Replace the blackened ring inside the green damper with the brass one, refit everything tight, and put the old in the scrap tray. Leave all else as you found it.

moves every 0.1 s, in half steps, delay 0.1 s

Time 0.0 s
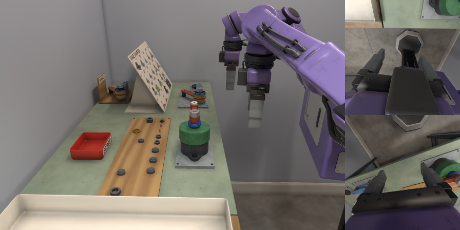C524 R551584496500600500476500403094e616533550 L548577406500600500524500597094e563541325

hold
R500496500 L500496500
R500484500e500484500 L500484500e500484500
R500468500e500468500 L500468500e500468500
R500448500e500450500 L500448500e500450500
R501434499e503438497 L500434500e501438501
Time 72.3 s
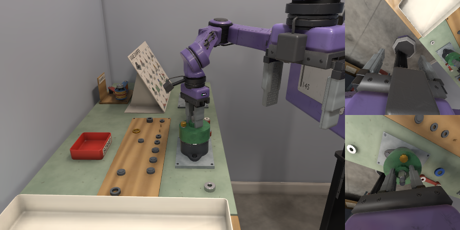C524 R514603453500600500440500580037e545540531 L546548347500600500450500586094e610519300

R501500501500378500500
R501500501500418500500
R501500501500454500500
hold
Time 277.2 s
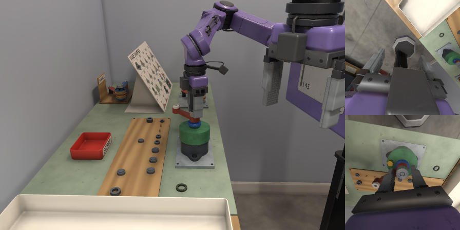C524 R514594453500600500547500412045e547526530 L546548348500600500450500586094e610520300

R499500501500328500500
R500500500500328500500e492544506
R500500500500328500500
R500500500500330500500e493542504
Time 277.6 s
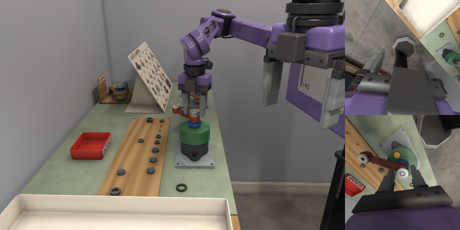C524 R514594453500600500596500471045e546531531 L546548348500600500450500586094e610520300

R500500500500330500500
R500500500499330501500e494546503
R500500500499328501500
R501500501499328501500e496548502
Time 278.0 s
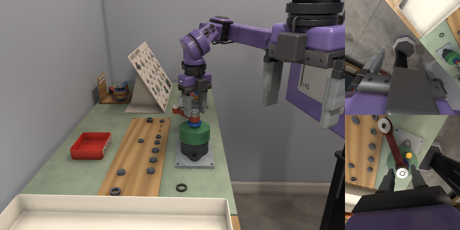C524 R514593453500600500583500556045e545537531 L546548348500600500450500586094e610520300

R501500501500328500500
R501500501500330500500
R500500500500330500500e496540499
R500500500500330500500
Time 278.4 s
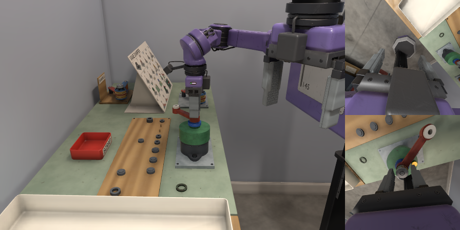C524 R514593453500600500496500600045e544545531 L546548348500600499450500586094e610520300

R500500500500328500500e496544493
R500500500500328500500
R500500500500332500500e497546492
R500500500500348500500
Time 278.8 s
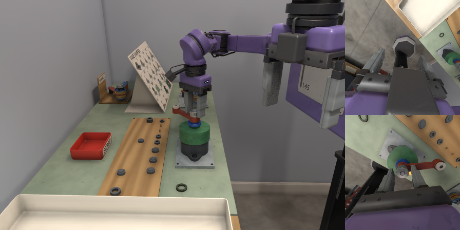C524 R514593453500600500420500560045e544551531 L546548348500600500450500586094e610520300

R500500500500372500500
R500502500500412500500
R500500500500452500477
R500500500
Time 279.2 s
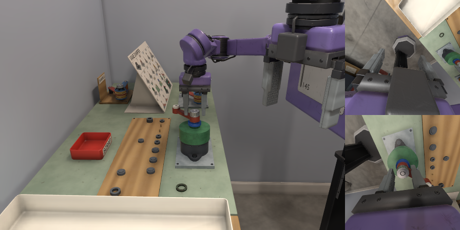C524 R514594453500600500400500507037e544555530 L546548348500600499450500586094e610520300

R500500500499500499500
R500500500500532500500e500498500
R500500500500566500500
R501500501500608500500
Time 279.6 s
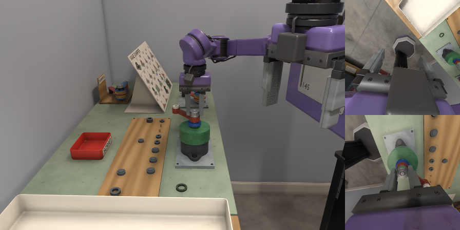C524 R514594453500600500401500512031e544555530 L546548348500600499450500586094e610520300

R501500501500638500500e502468507
R501500501500658500500
R500500500500666500500
R500500500500670500500e503456506
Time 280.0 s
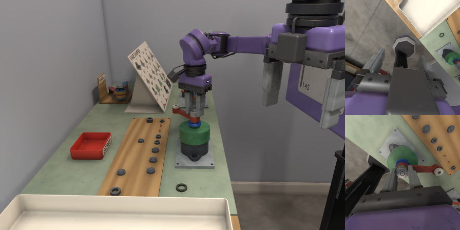C524 R514594453500600500439500579031e544549531 L546548347500600500450500586094e610520300

R500500500500670500500
R500500500500672500500e503464503
R500500500500672500500
R500500500501672499500
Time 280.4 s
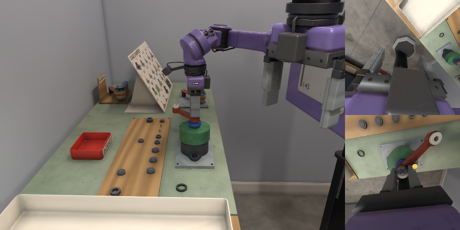C524 R514594453500600500513500599031e544544531 L546548348500600499450500586094e610520300

R500500500501672499500e503460497
R501500501501672499500
R501500501500672500500e504466496
R501500501500670500500
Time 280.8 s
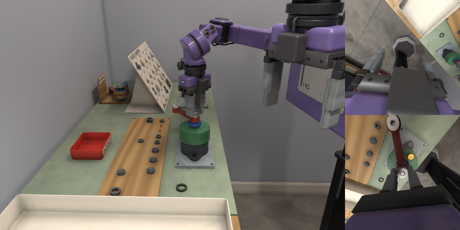C524 R514594453500600500591500541031e545537531 L546548347500600500450500586094e610520300

R501500501501670499500
R501500501501670499500e504458490
R500500500501672499500
R501500499500672500500e507460493
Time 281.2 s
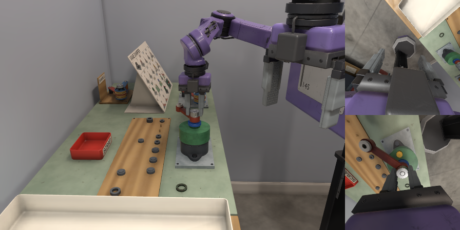C524 R514594453500600500589500455031e546530530 L546548348500600499450500586094e610520300

R501500499500672500500
R501500499500672500500e508460491
R501500499500670500500
R500502500500670500500e511456488
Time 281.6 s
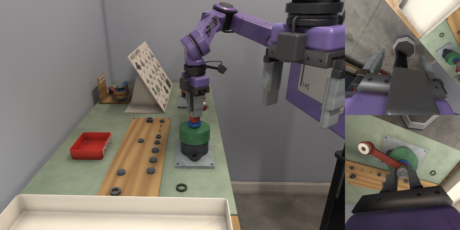C524 R514594453500600500520500402031e547524529 L546548348500600499450500586094e610520300

R500502500500668500500
R501500501500652500500e511458486
R500500500500632500500
R500500500500590500500
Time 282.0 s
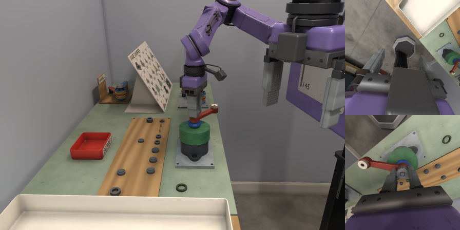C524 R514594453500600500449500414031e548518527 L546548348500600499450500586094e610520300

hold
R499500501500524500500
hold
hold
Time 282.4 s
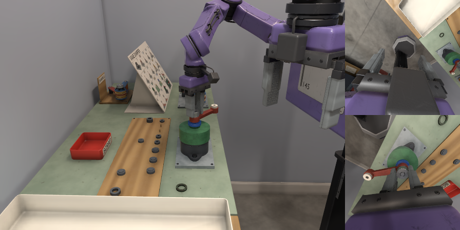C524 R514594453500600500427500432031e549515526 L546548348500600499450500586094e610520300

hold
R500500500500478500500
R500500500500450500500e495520509
R500500500500414500500
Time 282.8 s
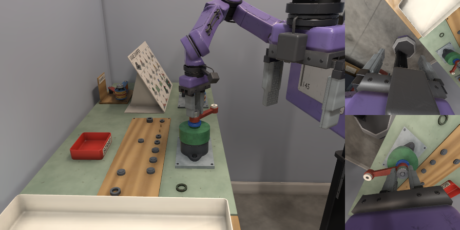C524 R514594453500600500429500430031e549515525 L546548347500600500450500586094e610520300

R500500500500390500500e491538516
R501500501500386500500
R501500501500398500500
R500500500500432500500
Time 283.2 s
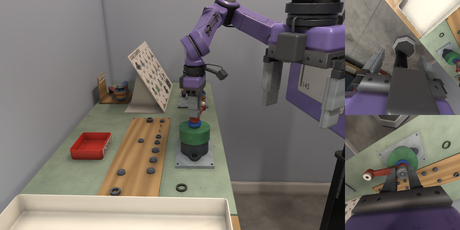C524 R514594453500600500481500402031e548520528 L546548348500600499450500586094e610520300

R500500500500462500500
hold
hold
hold
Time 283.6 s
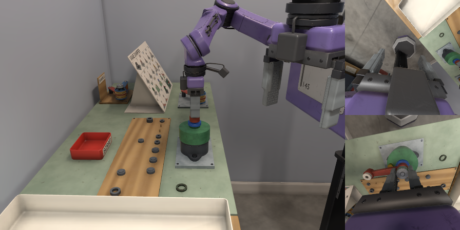C524 R514594453500600500497500400031e548521528 L546548348500600499450500586094e610520300

hold
R500500500500500500514
hold
hold
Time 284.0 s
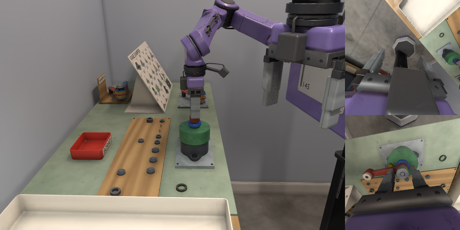C524 R514594453500600500497500400045e548521528 L546548348500600499450500586094e610520300

hold
R500496500
R500482500e503500503
R500466500
R500452497
R497446489
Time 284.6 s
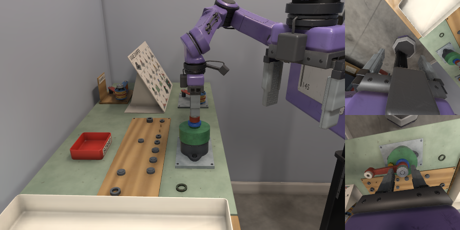C524 R514590453500600500497500400045e548521528 L546548348500600499450500586094e610520300

R492458465
R484476433e471480437
R473504395500502500500e451490401
R465532362e439506370
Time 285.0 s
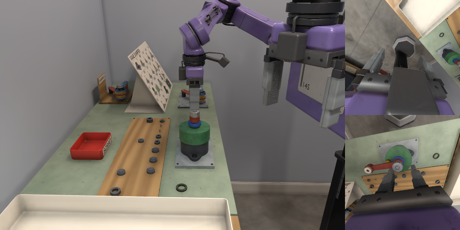C524 R512585446500600500497500400045e546517521 L546548348500600499450501586094e610520300

R462566348500504500500e435526353
R463596347e439548349
R466622355499504501500e448568351
R470636366e460584360
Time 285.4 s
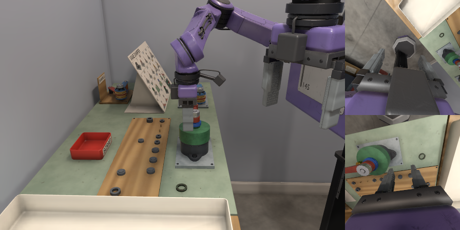C524 R507594426501600501495501400045e538520504 L546548347500600499450500586094e610520300

R473640386e473590375
R478632407499502501500e484588394
R486608440
R492578468
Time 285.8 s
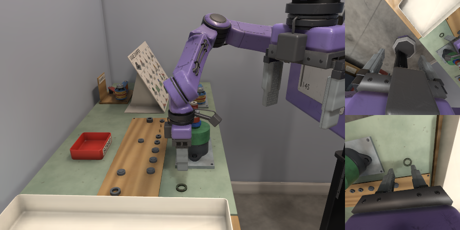C524 R502617407501600501494501400045e532535481 L546548347500600499450500586094e610520300

R497550489
hold
R499512499
hold
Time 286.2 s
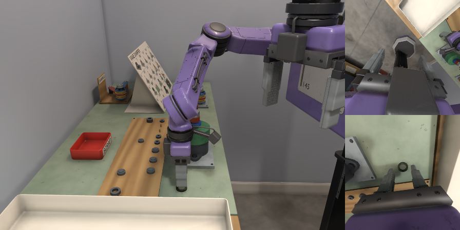C524 R502623406500600501494501400045e532539478 L546548348500600499450500586094e610520300

hold
hold
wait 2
R500510503
R500522503
